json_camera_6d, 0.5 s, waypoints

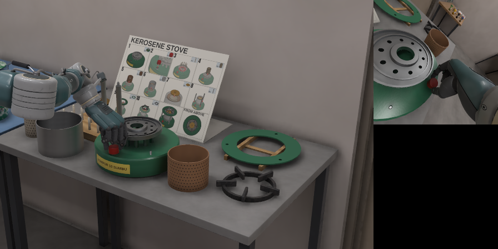R -212 61 1713, 0 91 43, 89 19 -41, 10, tips 7 29 125, 24 63 126, 6 45 69, -10 42 62, -22 41 55. Base. Camera 840, 1 -91 -40
{"arm": {"position": [-0.212, 0.061, 1.713], "rotation": [0.446, -0.382, 0.809, 0.895, 0.187, -0.405], "gripper": 0.010, "thumb": [0.007, 0.029, 0.125], "index": [0.024, 0.063, 0.126], "middle": [0.006, 0.045, 0.069], "ring": [-0.010, 0.042, 0.062], "little": [-0.022, 0.041, 0.055]}, "base": [0.000, 0.000, 0.000]}

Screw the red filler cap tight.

{"arm": {"position": [-0.212, 0.061, 1.713], "rotation": [0.447, -0.382, 0.809, 0.895, 0.188, -0.406], "gripper": 0.013, "thumb": [0.017, 0.025, 0.125], "index": [0.014, 0.068, 0.125], "middle": [0.006, 0.045, 0.068], "ring": [-0.010, 0.042, 0.061], "little": [-0.022, 0.041, 0.055]}, "base": [0.000, 0.000, 0.000]}
